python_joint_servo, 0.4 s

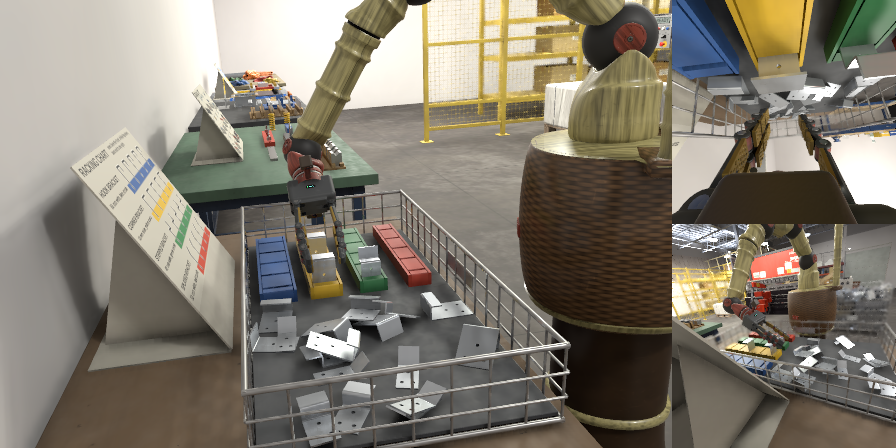R joints -6 40 47 61 57 71 36, 558 273 118, -35 76 -55, -92 -38 6, 47. Torso joints 292. Base. Camera 264 1210 500, 26 -91 -31, -97 -25 -6
arm.servo_j([-0.097, 0.702, 0.816, 1.071, 0.989, 1.241, 0.621])
arm.gripper.move(0.047)
torso.move(0.292)
base.move(0.000, 0.000, 0.000)

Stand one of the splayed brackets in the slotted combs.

arm.servo_j([-0.272, 0.713, 0.772, 1.037, 1.027, 0.989, 0.798])
